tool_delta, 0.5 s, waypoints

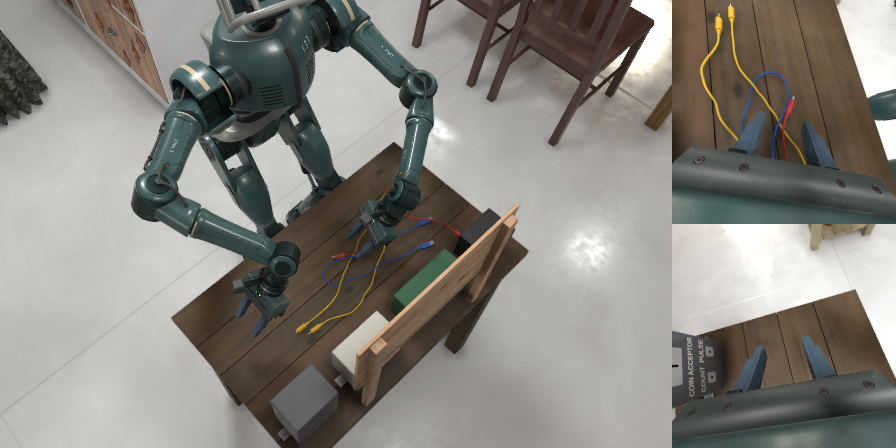R -199 1317 492, -45 81 -38, -65 0 76, 50. L 56 1386 731, -54 81 -22, -37 0 93, 50. Base. Camera 2246, 0 87 50, 100 0 0

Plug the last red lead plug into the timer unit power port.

R500500500 L518503518488500518500 B500500500
